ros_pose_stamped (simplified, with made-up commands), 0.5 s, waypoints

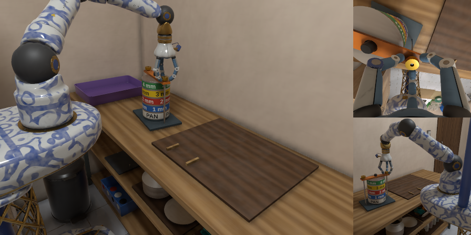R 569 28 245, 0 0 -100, -44 -90 0, 39, tips 0 -28 146, 24 13 146, -23 14 146. Base. Camera -156 -725 553, 66 61 -43, 69 -72 3
pose: {position: {x: 0.5687, y: 0.0279, z: 0.2448}, orientation: {x: 0.974, y: -0.225, z: 0.003, w: 0.002}}
gripper: {position: 0.0387}
thumb: {thumb_x: 0.0000, thumb_y: -0.0275, thumb_z: 0.1462}
index: {index_x: 0.0238, index_y: 0.0132, index_z: 0.1462}
middle: {middle_x: -0.0233, middle_y: 0.0142, middle_z: 0.1463}
base: {forward: 0.0000, left: 0.0000, turn_left: 0.000}

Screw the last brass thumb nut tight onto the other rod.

pose: {position: {x: 0.5686, y: 0.0268, z: 0.2444}, orientation: {x: 0.943, y: 0.332, z: 0.003, w: 0.001}}
gripper: {position: 0.0359}
thumb: {thumb_x: 0.0000, thumb_y: -0.0250, thumb_z: 0.1462}
index: {index_x: 0.0213, index_y: 0.0122, index_z: 0.1462}
middle: {middle_x: -0.0213, middle_y: 0.0122, middle_z: 0.1463}
base: {forward: 0.0000, left: -0.0002, turn_left: 0.000}
